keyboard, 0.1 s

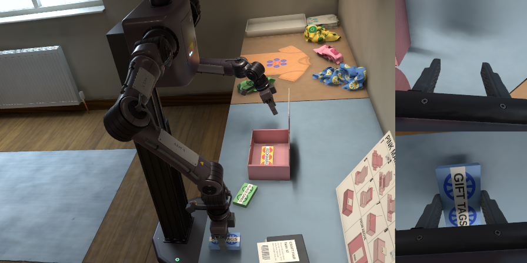R -68 963 783, 2 100 1, 15 -1 99, 54. L 208 907 1449, 35 94 -2, 5 0 100, 60. Base. Camera 1022, -9 56 82, 99 16 0

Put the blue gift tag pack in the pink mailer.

R> d11 r6 w27 x3
